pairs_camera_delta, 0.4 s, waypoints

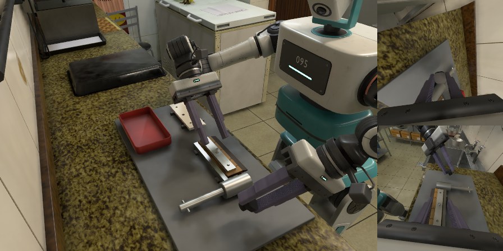R 67 30 737, 35 92 -16, -90 28 -33, 46. L 129 157 588, -70 54 47, -71 -50 -49, 36. Base. Camera 543, -5 -82 -58

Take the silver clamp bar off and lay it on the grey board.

R: position x=+8 y=+34 z=+8 rotation rx=+0.0 ry=-0.5 rz=-0.2 grip=+1 | L: position x=+0 y=+0 z=+0 grip=-35 | base forward=+0 left=+0 turn_left=+0.0
